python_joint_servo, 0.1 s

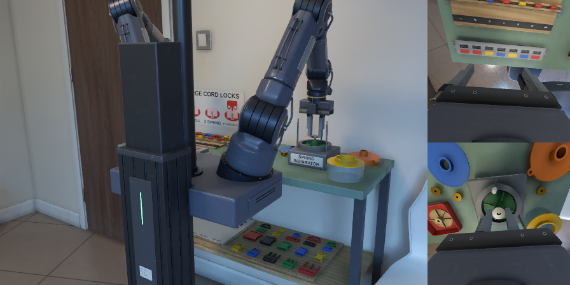R joints -14 29 -11 102 -19 53 17, 458 -194 110, 0 0 -100, 0 -100 0, 29. L joints 11 0 -16 105 -19 66 -20, 332 415 197, 0 0 -100, 0 -100 0, 110. Torso joints 478. Base. Camera -914 -741 442, 78 57 -24, 58 -81 -2
right.servo_j([-0.246, 0.502, -0.184, 1.776, -0.328, 0.927, 0.289])
right.gripper.move(0.029)
left.servo_j([0.190, 0.006, -0.274, 1.839, -0.340, 1.158, -0.347])
left.gripper.move(0.110)
torso.move(0.478)
base.move(0.000, 0.000, 0.000)

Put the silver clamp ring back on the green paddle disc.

right.servo_j([-0.242, 0.511, -0.185, 1.779, -0.329, 0.914, 0.289])
right.gripper.move(0.018)
